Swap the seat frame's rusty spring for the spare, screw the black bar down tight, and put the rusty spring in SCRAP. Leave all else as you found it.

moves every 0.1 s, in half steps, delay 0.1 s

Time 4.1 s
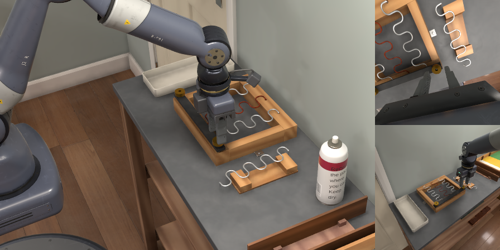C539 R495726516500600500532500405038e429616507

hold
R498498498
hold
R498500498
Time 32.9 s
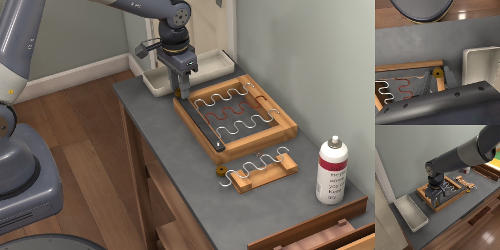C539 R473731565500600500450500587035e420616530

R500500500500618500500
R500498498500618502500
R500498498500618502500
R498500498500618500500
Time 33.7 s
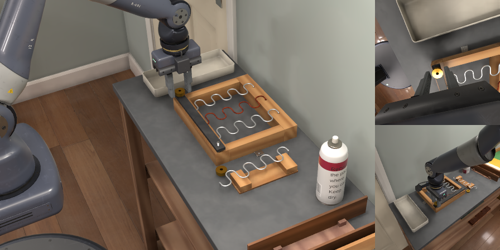C539 R473731565500600500598500521035e420616530

R500498500500618502500
R500500500500618500500
R498500498500592500478
R498498498500544500500
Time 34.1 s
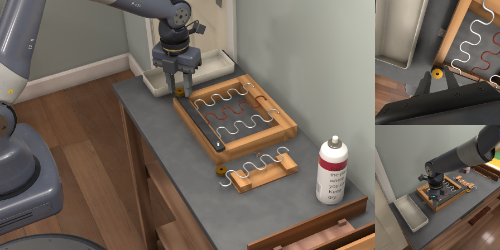C539 R473731565500600500582500443032e420616530

R500498498
hold
hold
hold
R500498498500474500500
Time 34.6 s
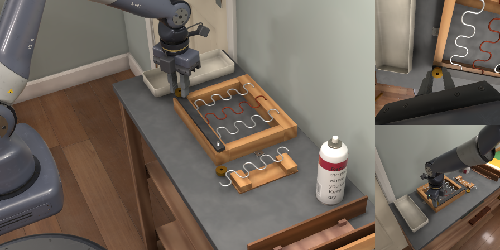C539 R473731565500600500580500439025e420616530

R500498498500426500500
R500498498500394498500
R500498500500386498500
R500498500500382498500
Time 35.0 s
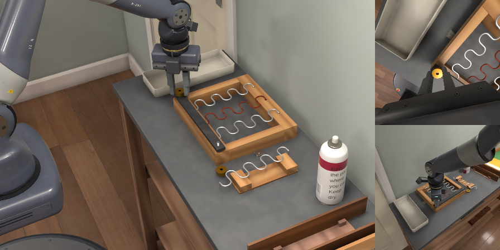C539 R473731565500600500600500503025e420616530

R500498498500380498500
R500498498500380498500
R500498498502382500500
R500498498502382500500
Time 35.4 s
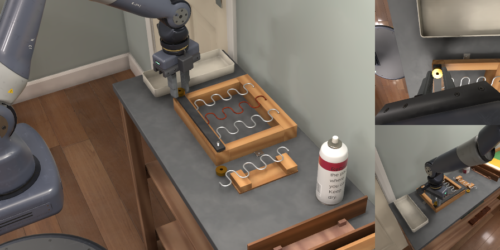C539 R473731565500600500560500580025e420616530

R500498498500384498500
R500498498500384498500
R500498498500380498500
R500498498500382498500
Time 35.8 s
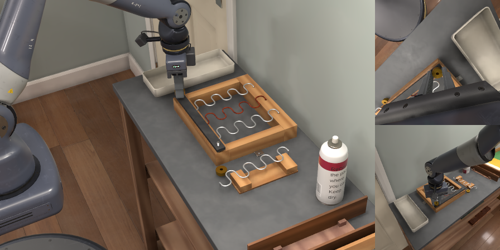C539 R473731565500600500476500597025e420616530

R500498498500382498500
R500498498500382500500
R500498498500382498500
R500498498500382498500
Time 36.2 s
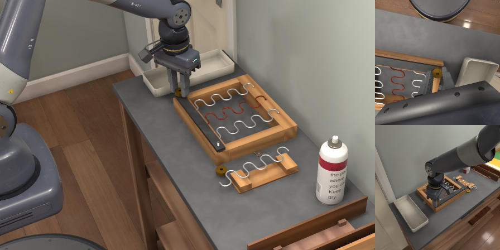C539 R473731566500600500410500544025e420616530

R500498498500380498500
R500498498500380498500
R500498498500382498500
R500498498500382498500
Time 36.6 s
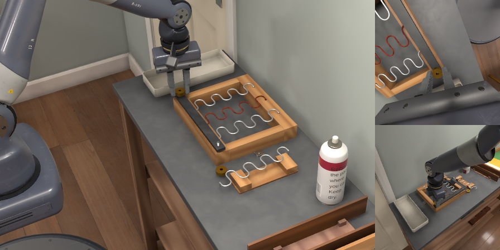C539 R473731566499600500410499457025e420617530

R500498498499382496500
R502498498501380496500
R502498498502382498500
R502498498502384498500
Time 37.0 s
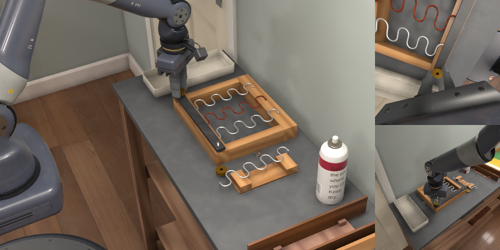C539 R473731565500600500476500403025e420616530

R500498498502382498500
R500498498500406500500
R500498498500456500500
hold
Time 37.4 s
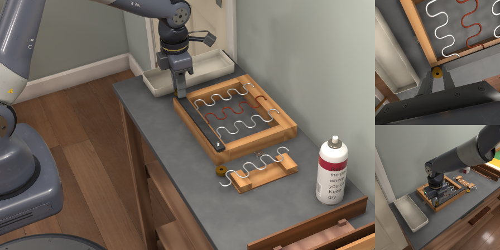C539 R473731565500600500538500408025e420616530

hold
R502498498500500500510
hold
hold
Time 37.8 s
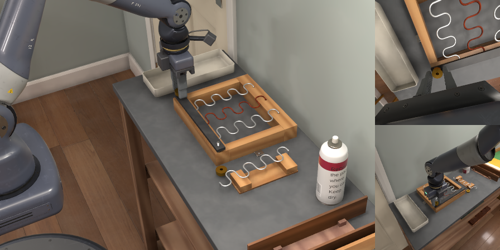C539 R473731565500600500539500408034e420616530

hold
R498500500502510500500
R498500500502550500500
R500498498500592500500
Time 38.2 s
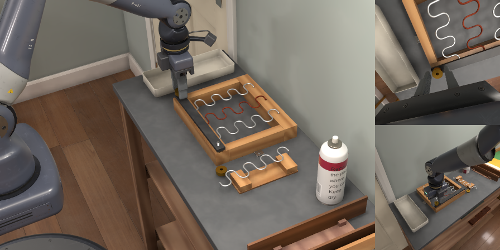C539 R473731565500600500523500403035e420616530

R500498498500612500500
R500498498500620500500
R498498498500618502500
R498498500500618502500
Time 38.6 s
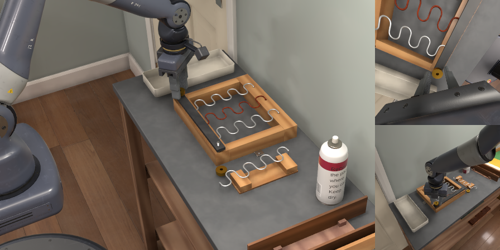C539 R473731565500600500451500413035e420616530

R500500498500618502500
R500500498500618500500
R500498498500618500500
R498498500500618500500
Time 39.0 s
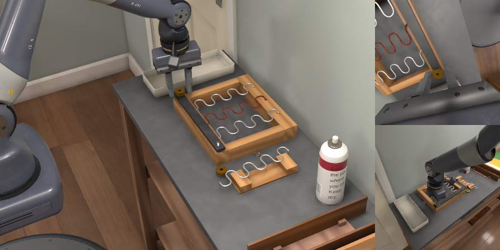C539 R473731565500600500400500494035e420616530

R500500498500618502500
R500500498502618502500
R500498498502618500500
R500498498500620500500
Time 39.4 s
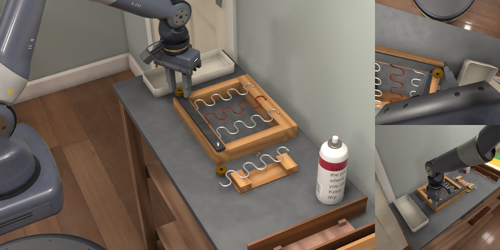C539 R473731565500600500432500574035e420616530

R500498500500618502500
R500498500500618502500
R498498498500620500500
R498500498500618500500
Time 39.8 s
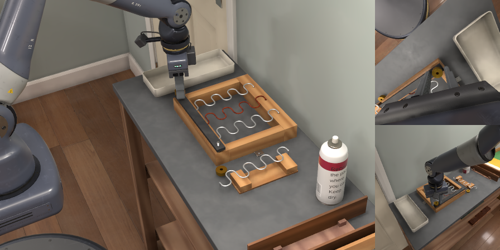C539 R473731565500600500515500599035e420616530

R500500498502616500500
R500500498502620502500
R500498498500620502500
R500498500500618500500
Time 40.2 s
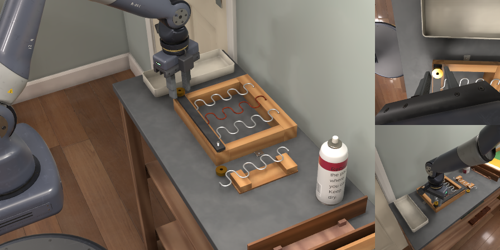C539 R473731565500600500586500552035e420616530

R500498500500618500500
R498498498500618502500
R500498498500618502500
R500500498500612500478
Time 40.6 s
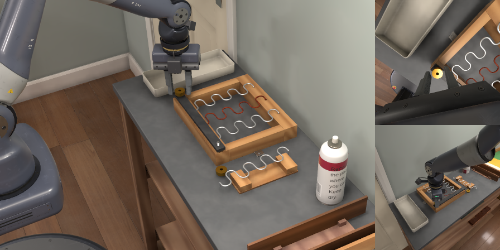C539 R473731565499600500597501477035e420616530

R500500498500568500500
R498498498500524500500
hold
R500498498500492498500
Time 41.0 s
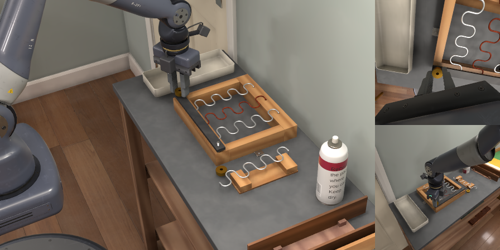C539 R473731565500600500580500439025e420616530

R500498498500452498500
R500498498500408498500
R500498498500384498500
R500496498500382498500
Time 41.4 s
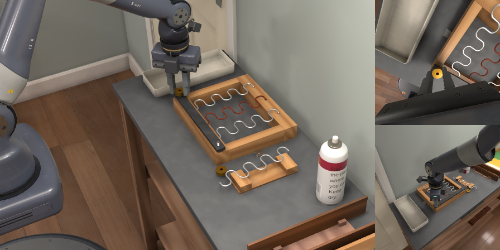C539 R473731565500600500598500482025e420616530

R500496498500382498500
R500496498500380498500
R500496498500382498500
R500496498502382498500
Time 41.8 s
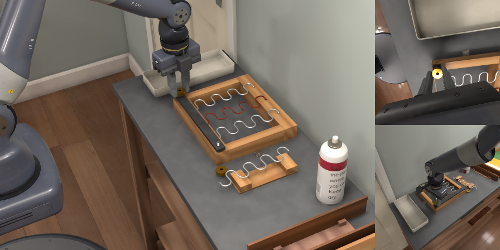C539 R473731565500600500569500573025e420616530

R500496498502382500500
R500496498500382500500
R500496498500382498500
R500494498500382498500
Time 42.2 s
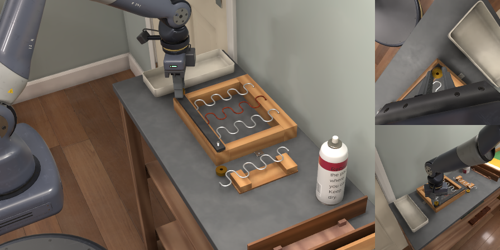C539 R473731565500600500488500599025e420616530

R500494498500380498500
R500494498500380498500
R500494498500382498500
R500494498500380498500
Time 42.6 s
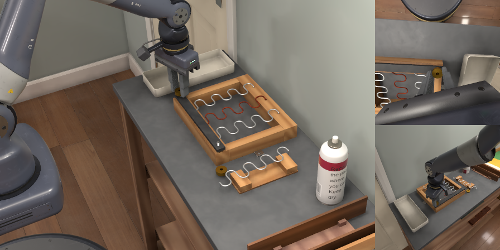C539 R473731565500600500422500562025e420616530

R500494498500382498500
R500494498500382498500
R500494498500380498500
R500492498500382498500
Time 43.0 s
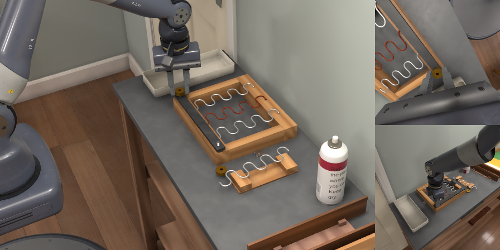C539 R473731565499600500405499467025e420616530

R500492498502382498500
R500492498502382498500
R500492498502384498500
R500492498502382498500
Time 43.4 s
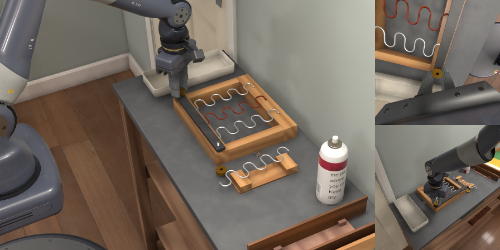C539 R473731565499600500465500406025e420616530

R500492498502382498500
R500492498502388498500
R500494498500430498500
hold
